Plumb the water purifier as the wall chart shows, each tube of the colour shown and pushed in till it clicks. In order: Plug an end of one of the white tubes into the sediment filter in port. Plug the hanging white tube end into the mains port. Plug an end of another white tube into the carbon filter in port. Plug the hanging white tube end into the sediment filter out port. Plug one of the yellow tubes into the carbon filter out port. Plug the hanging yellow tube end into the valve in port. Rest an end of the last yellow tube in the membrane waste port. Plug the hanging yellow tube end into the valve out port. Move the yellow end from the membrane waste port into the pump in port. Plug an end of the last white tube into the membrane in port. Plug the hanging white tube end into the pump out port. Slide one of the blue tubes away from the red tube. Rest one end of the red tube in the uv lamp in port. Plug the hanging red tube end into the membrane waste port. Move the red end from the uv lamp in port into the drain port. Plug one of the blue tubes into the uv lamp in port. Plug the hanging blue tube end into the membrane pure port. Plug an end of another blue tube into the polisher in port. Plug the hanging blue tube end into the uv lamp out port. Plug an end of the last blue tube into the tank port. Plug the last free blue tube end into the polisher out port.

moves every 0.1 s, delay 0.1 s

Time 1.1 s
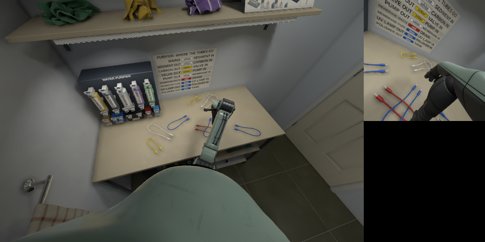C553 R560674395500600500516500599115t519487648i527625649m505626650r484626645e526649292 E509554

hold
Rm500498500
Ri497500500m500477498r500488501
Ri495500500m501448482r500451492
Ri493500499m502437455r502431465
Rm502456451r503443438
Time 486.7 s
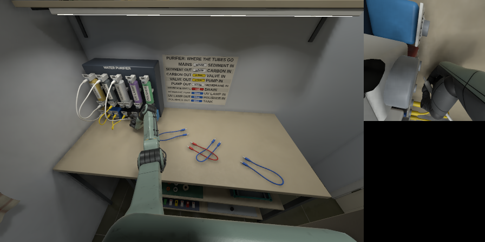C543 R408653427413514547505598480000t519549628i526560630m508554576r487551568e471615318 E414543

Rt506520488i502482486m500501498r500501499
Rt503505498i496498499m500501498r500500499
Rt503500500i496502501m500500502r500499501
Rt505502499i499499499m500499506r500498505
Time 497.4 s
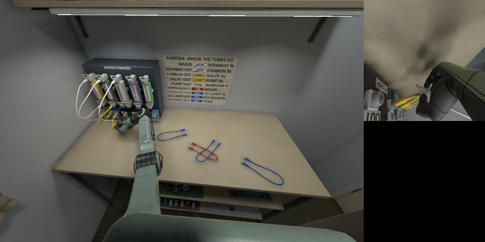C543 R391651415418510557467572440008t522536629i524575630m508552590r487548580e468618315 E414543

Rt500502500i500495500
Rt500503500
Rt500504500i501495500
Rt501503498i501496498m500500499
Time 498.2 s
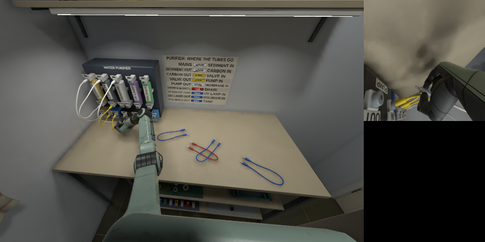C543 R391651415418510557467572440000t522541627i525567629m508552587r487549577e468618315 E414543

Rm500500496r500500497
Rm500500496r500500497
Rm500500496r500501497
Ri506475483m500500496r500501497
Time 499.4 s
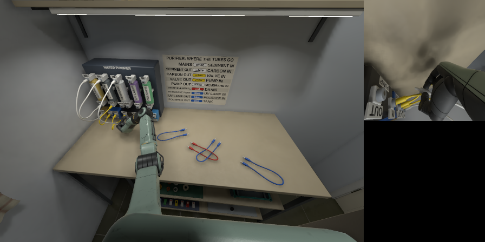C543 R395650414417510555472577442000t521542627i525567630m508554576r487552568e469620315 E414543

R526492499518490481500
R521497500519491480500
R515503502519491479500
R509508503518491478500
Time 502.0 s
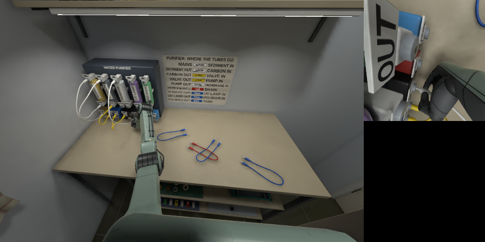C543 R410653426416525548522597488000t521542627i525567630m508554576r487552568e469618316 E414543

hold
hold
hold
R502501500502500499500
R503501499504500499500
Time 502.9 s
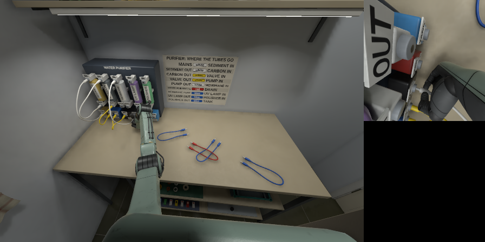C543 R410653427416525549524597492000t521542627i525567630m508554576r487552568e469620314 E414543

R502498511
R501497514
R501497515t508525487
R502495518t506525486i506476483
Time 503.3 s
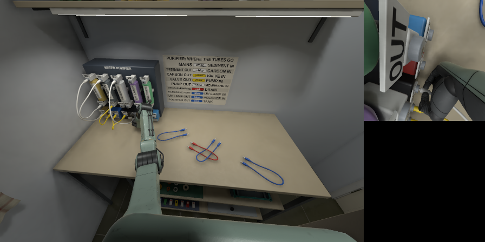C543 R410653429416525549524597491000t520542626i525567629m508554576r487552568e469617317 E414543

R501492517
R500490515
hold
hold
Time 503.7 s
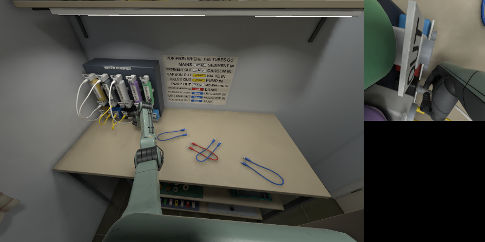C543 R411653431417526549524597490000t517544625i525568629m508554576r487552568e469613319 E414543

R499494507
R500496503
R500499499
R499501496
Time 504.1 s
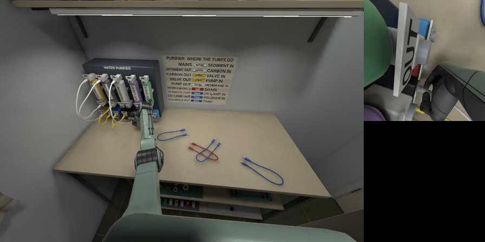C543 R411653430417525550523597491000t518543626i525568630m508554576r487552568e469615318 E414543

R499501496501499500500
R499501497
R499501497
R499501497500499500500
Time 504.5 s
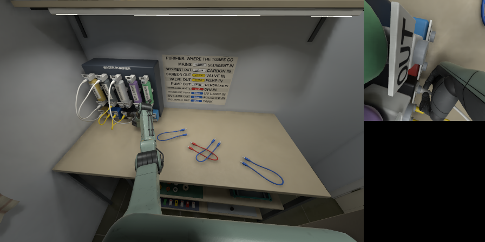C543 R410653429417524549523597492000t519543627i525568630m508554576r487552568e469617316 E414543

hold
hold
R500499499 B500500500
hold
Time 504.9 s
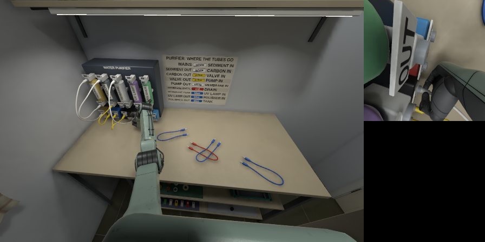C543 R410653430416524549524597492000t519543627i525568630m508554576r487552568e469616317 E414543

hold
hold
R500499499
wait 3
Rt506523486i505476484
R500500499t503512494i503488493
R499500498t501500500i500499500
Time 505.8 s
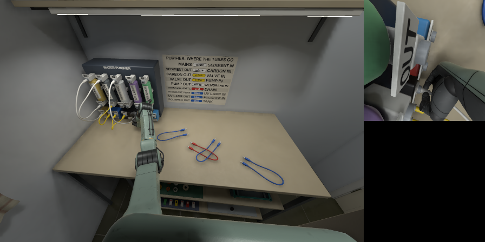C543 R411653430416525549524597492000t519543627i525568630m508554576r487552568e469616317 E414543

R499501497t500499500i499500500
hold
Rt500500499i500500499
Rt500500499i500501499
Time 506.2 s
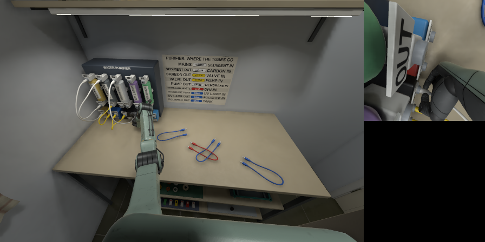C543 R410653429416524549523597492003t519540627i525569631m508554576r487552568e469617316 E414543

Rt500496500i499506499m500500501r500499501
Rt501491501i497511500m500499507r500498505
Rt503487501i498513500r500497508
Rt502489501i498511500m500500507r500497508
Rt501491502i499510500m500500507r500499506
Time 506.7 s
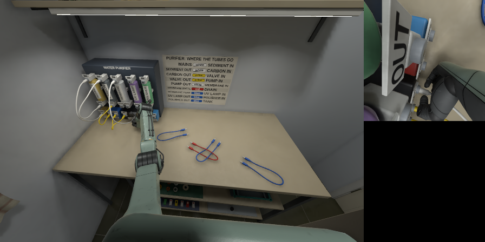C543 R410653429416524549524597492017t520531628i523580630m508553581r487550573e469617316 E414543

Rt497491509i498509506m500500506r500500504
Rt496490514i497510512r500500503
Rt497494511i499504509
Rt499499504i499504506m500500501r500500502
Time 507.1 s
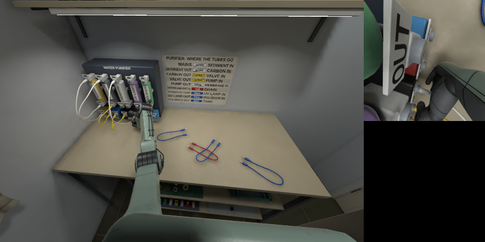C543 R410653429416524549524597492036t519518637i520594637m508553589r487548579e469617316 E414543

Rt500500501
hold
Rt502498500
hold
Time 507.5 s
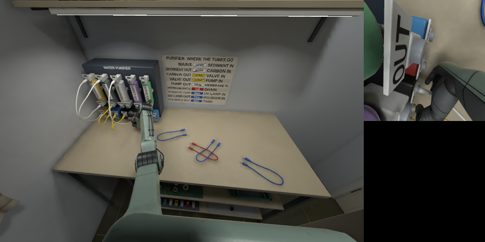C543 R410653429416524549524597492041t518516642i519598643m508553589r487548580e469617316 E414543

Rt501499500
R502499500
R506498498
R510494495
R513487492
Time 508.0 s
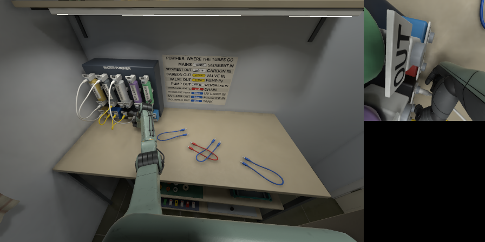C543 R412653429416525549524597492042t520514642i519598643m508553589r487548581e470618316 E414543

R519484489500501498500r500500499
R525484488499502494500
R535491488498503490500
R546498488498504487500
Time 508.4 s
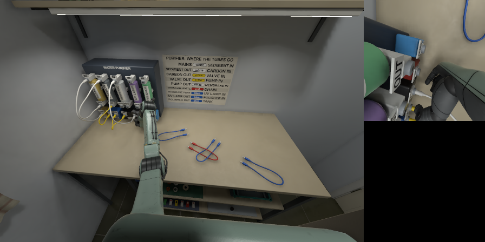C543 R420647424418528550528596491042t520514642i519598643m508553589r487548580e473623313 E414543

R553504487497504484500
R555505487497504483500
R554506487497505484500
R555506486497506484500
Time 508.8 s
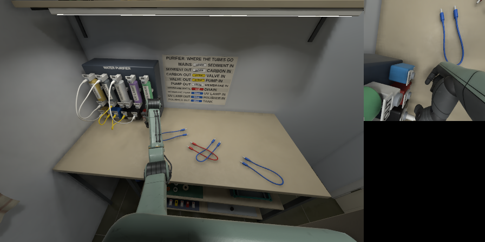C543 R442648418430547553547587485042t520514642i519598643m508553589r487548580e477628310 E414543

R555506485496506483500
R555505485496505483500
R554505484497505483500
R554505483497506483500
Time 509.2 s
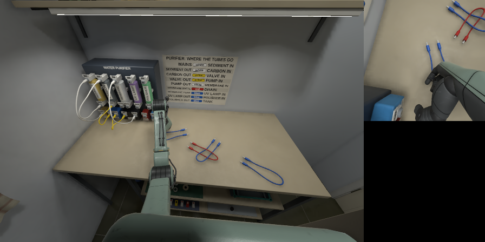C543 R467651412448565556565572477042t520514642i519598643m508553589r487548580e482632308 E414543

R553504483496506483500
R553504483496506483500
R553503482496506483500
R553503481496507483500
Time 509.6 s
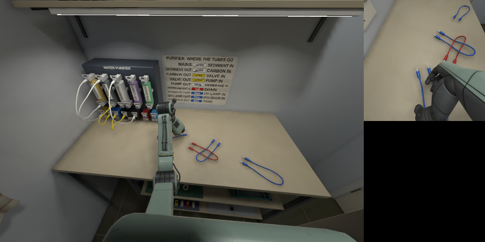C543 R492654404470578556578553468042t520514642i519598643m508553589r487548580e486636304 E414543

R553502480496507483500
R553501479495506484500
R552500478495506484500
R552499477495507484500
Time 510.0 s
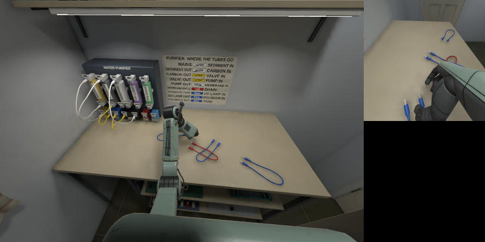C543 R519655394498586551585528456042t520514642i519598643m508553589r487548580e491641299 E414543

R550499477495507484500
R548498478495506485500
R538499481496505487500
R527499487497504491500
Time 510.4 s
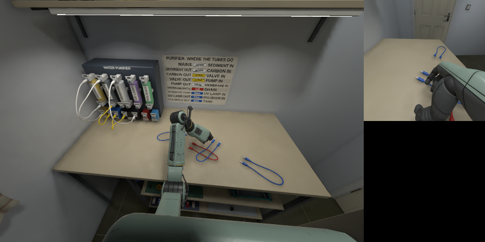C543 R539654385519587545585508448042t520514642i519598643m508553589r487548580e494643296 E414543

R515499493498502494500
hold
R501500499500501499500
hold
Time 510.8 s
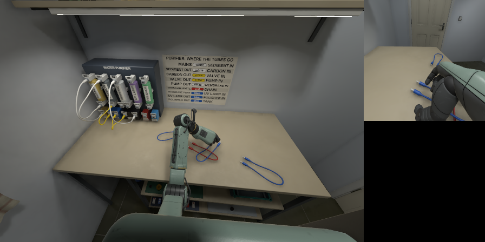C543 R547654381528587541584499445042t520514642i519598643m508553589r487548580e495645294 E414543

R500500500
hold
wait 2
R502504503500502501500
R504509506499504501500
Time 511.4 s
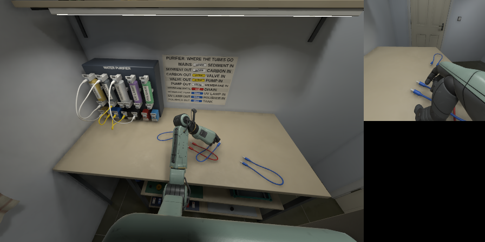C543 R547654381529586541583499445042t520514642i519598643m508553589r487548580e495645294 E414543

R507515510498505501500
R508519512498506502500
R505518508499505502500
R502514504
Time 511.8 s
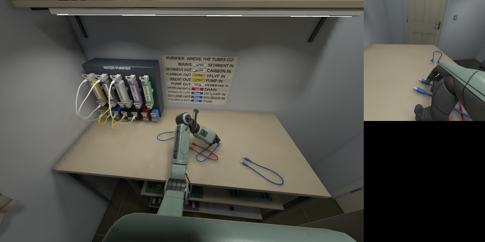C543 R550660385530588537579499438042t520514642i519598643m508553589r487548580e497641299 E414543

R500510501500501500500
R500506500
hold
R500501500
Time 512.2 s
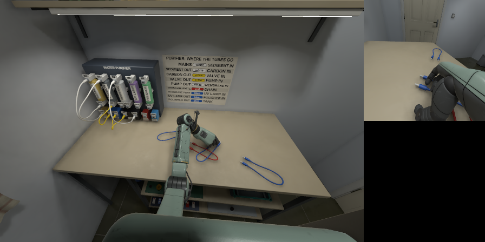C543 R550665386530588536577500436042t520514642i519598643m508553589r487548580e497640300 E414543

hold
hold
R501503500500498500500t500504494i501496494
R501505501500495500500t501505492i502495492
R501506500500495500500t501505492i502496492
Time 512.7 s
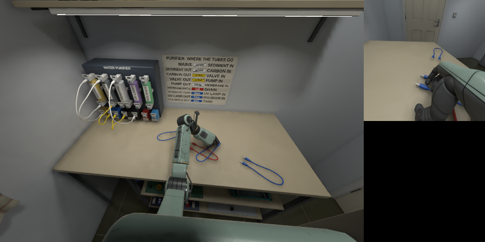C543 R550666386529588537579500438037t520517639i520594639m508553589r487548580e497640299 E414543

R501504500500496500500t501504492i501496493
R502504501500496500500t501504494i501496495
R502505501500495500500t501504497i500496498
Rt501503499i501496499
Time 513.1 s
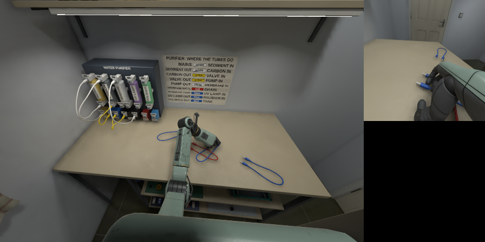C543 R551668386526588539583500444029t521523629i522589630m508553589r487548580e498642296 E414543

R500501500500498500500t501503500i501495500
R500501500i500495500
Rt500503500i500495500
Rt500504500i501495500
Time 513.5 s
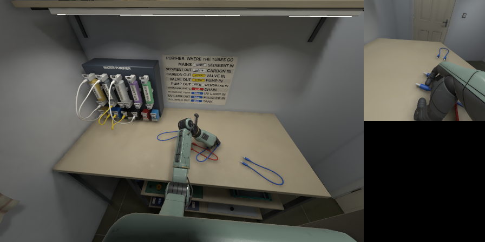C543 R551669386525588539584500446023t523526629i523583630m508553589r487548580e498644295 E414543

Rt500504500i501495500
R500501500t500504500i501495500
Rt499504500i500495500
R500502500t499504500i500495500
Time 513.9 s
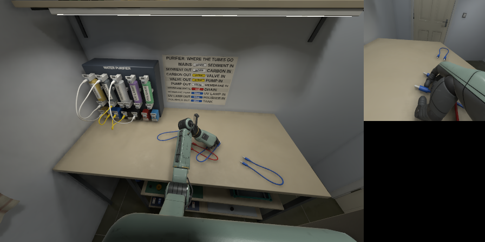C543 R551669387525588540584500446014t523531629i524576630m508553589r487548580e498644295 E414543

R501503500t499504500i500495500
Rt499504500i500495500
Rt499504500i500495500
Rt499504500i500495500
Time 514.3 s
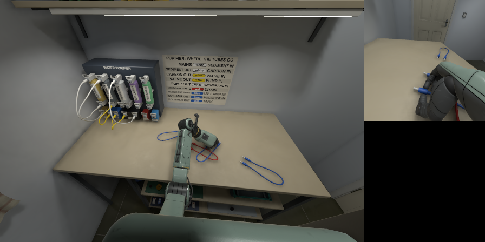C543 R551669387525588540584500446007t523535629i524570631m508553589r487548580e498644295 E414543

Rt499504500i500495500
Rt499504500i500495500
R500503500t499502499i500498498
Rt500506497i501494496m500500497r500500497
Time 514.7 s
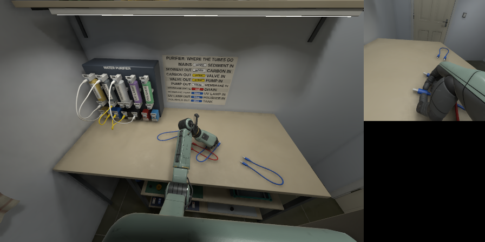C543 R551669387525588540584500446003t523538629i525566631m508553589r487548580e498644295 E414543

Rt500511495i502490493m500499496r500500496
Rt500512495i502489494
Rt501513495i503488494m500500496r500500496
Ri502488494m500500496
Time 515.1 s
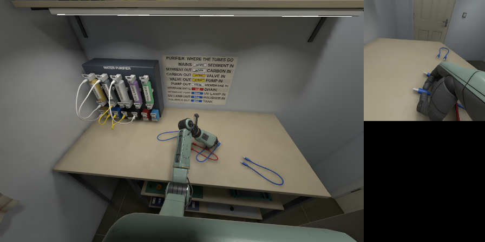C543 R551669387525588540584500446001t523539627i525565630m508552586r487548576e498644295 E414543

Rm500500496r500500497
Rm500500496r500501497
hold
Rm500500496r500501497
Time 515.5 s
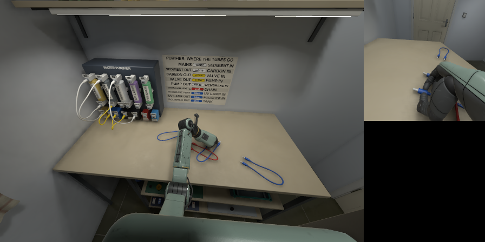C543 R551669387525588540584500446001t523539628i525565630m508552580r487549571e498644295 E414543

hold
Rm500501498r500501498
hold
R502501501m500501499r500501498
R504500504
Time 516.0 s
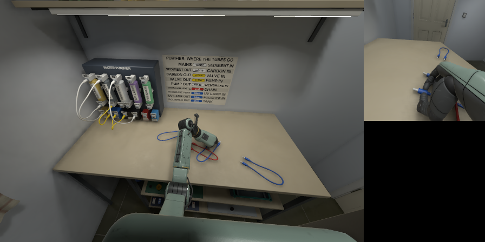C543 R551669387525588540584500446001t523539628i525565630m508553577r487550569e498644295 E414543

R508498510
R512495515500499500500t502512495i502491495r500501500
R517494520500497500500t501507497i501494497m500501499
R521495525500496500500t501506498i500495498
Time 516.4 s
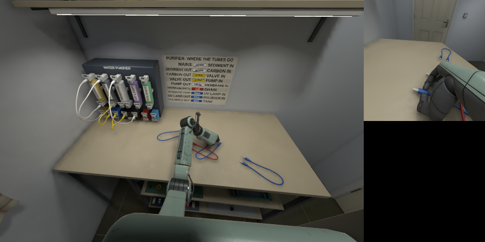C543 R555668392525588540585500447001t523539628i526565630m508554576r487551567e501639300 E414543

R524497528500495500500
R525498529501493500500t501508497i501493497
R525498529501491500500t502510496i502492496m500500501
R524499528501490500500t502511495i502491495
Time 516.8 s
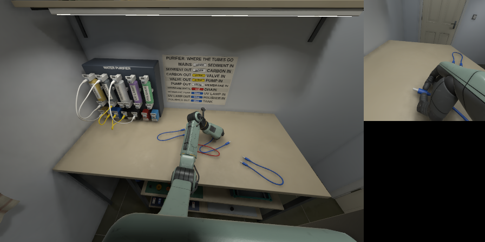C543 R566667404521589541589500455002t523539628i525565631m508555575r487552567e507629308 E414543

R520501525501493499500t502512495i502489494
R514504521501495500500t502513494i502488493
R508504515
R504503508t501513494
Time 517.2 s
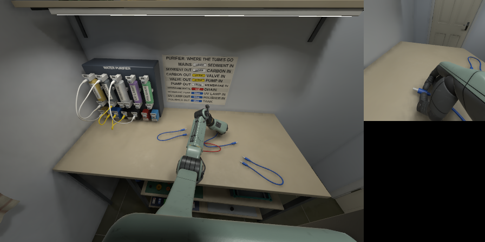C543 R573668414517589543593500464002t524539628i527565631m508555576r487552567e512619314 E414543

Rt501511495i499490494
Rt501507497i497493496m500500499
Rt501506497i497495497
hold
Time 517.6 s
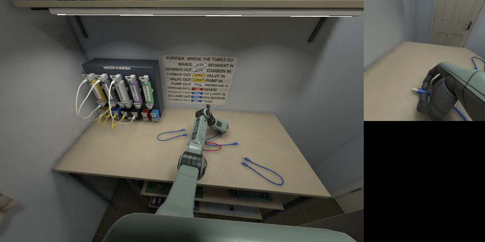C543 R574669416517588544593500464002t523539629i527565631m508555576r487552567e512618315 E414543

hold
hold
R500500501
hold
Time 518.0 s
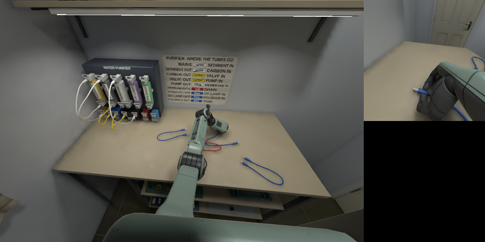C543 R574669416517588544593500464002t523539628i525566631m508555575r487552567e512618315 E414543

hold
hold
Rt501503499i501497499
Rt500499500i500499500
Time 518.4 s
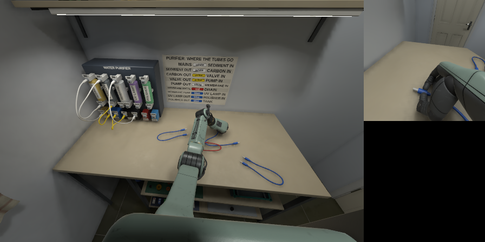C543 R574669416517588544593500464002t523539628i525566631m508555575r487552567e512618315 E414543

Ri500501500
hold
Rt500499500i500501500
Ri500501500
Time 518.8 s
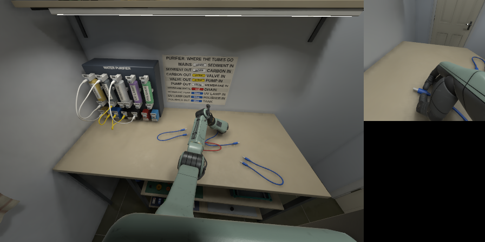C543 R574669416517588544593500464004t523538629i525567631m508555575r487552567e512618315 E414543

Rt500495500i499505499m500500501r500500501
Rt499493500i498512499m500499506r500498505
Rt499496500i499510500m500497509r500497508
Rt499500500i499505500m500498509r500497508
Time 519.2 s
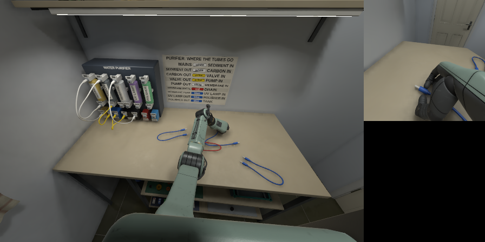C543 R574669416517588544593500464014t523531629i524576630m508554579r487550571e512618315 E414543

Rt500502500m499500507r500499506
Rt500502500m499501505r500500504
hold
Ri500499500m500500502
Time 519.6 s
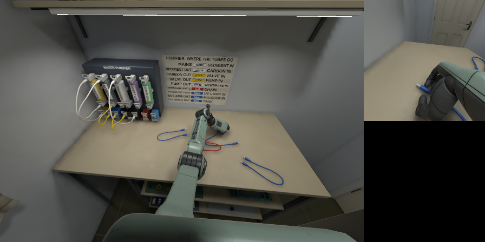C543 R574669416517588544593500464014t522533629i523578631m508553588r487549579e512618315 E414543

R499497500r500500501
R499493500
R500486500t500501500
R500479500
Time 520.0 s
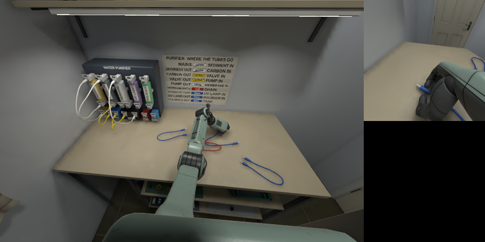C543 R574667416517588544593500464013t522534629i523578631m508552589r487549580e512618315 E414543

R500477500t500501500
R500482500t500501500
R500489500
hold
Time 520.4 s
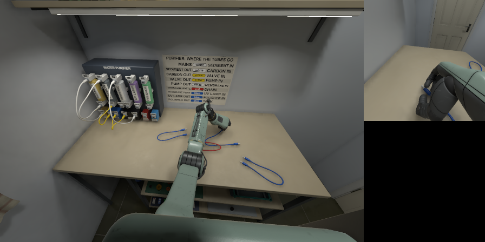C543 R574658416517588544593500464011t523535629i523578631m508552589r487549580e512617316 E414543

R500499500
hold
R500499500
hold
hold
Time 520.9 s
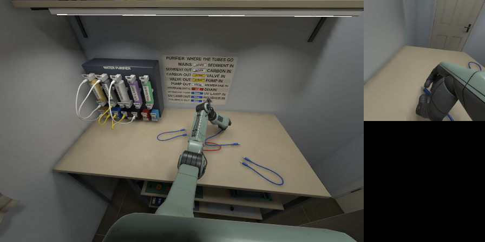C543 R574658416517588544593500464011t523535629i523578631m508552589r487549580e512617316 E414543

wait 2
B499500500
B492500500
B478500499
B465500498
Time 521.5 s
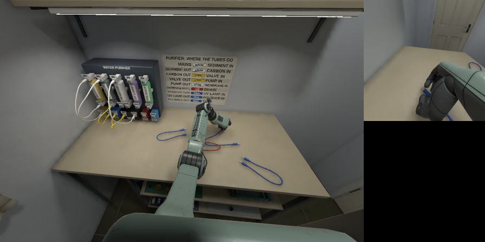C543 R574657416517588544593500464011t523535629i523578631m508552589r487549580e512617316 E414543

B457500498
R503500499500500500500 B457500498
B464500498
B477500498
